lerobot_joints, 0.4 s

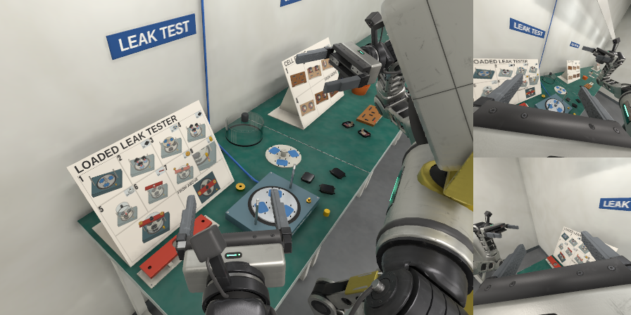R joints 58 60 -7 143 -93 57 24, 338 -114 458, 61 79 -7, 79 -60 11, 110. L joints 23 36 45 138 -70 88 2, 311 238 392, 57 -82 -7, -81 -57 9, 110. Torso joints 376. Base. Camera 158 472 708, 41 -65 -64, -84 -55 1
{"right_j1.pos": 58.2, "right_j2.pos": 60.3, "right_j3.pos": -6.8, "right_j4.pos": 143.2, "right_j5.pos": -92.8, "right_j6.pos": 56.8, "right_j7.pos": 23.6, "right_grip.pos": 100, "left_j1.pos": 23.0, "left_j2.pos": 35.9, "left_j3.pos": 45.0, "left_j4.pos": 138.2, "left_j5.pos": -70.1, "left_j6.pos": 88.5, "left_j7.pos": 2.4, "left_grip.pos": 100, "t1.pos": 376.1, "forward.pos": 0.0, "left.pos": 0.0, "turn_left.pos": 0.0}

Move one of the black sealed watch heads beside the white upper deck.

{"right_j1.pos": 58.1, "right_j2.pos": 60.5, "right_j3.pos": -6.3, "right_j4.pos": 143.4, "right_j5.pos": -92.6, "right_j6.pos": 56.8, "right_j7.pos": 23.7, "right_grip.pos": 100, "left_j1.pos": 23.0, "left_j2.pos": 35.9, "left_j3.pos": 45.2, "left_j4.pos": 138.5, "left_j5.pos": -69.9, "left_j6.pos": 88.5, "left_j7.pos": 2.7, "left_grip.pos": 100, "t1.pos": 376.1, "forward.pos": 56.2, "left.pos": 1.6, "turn_left.pos": 1.8}
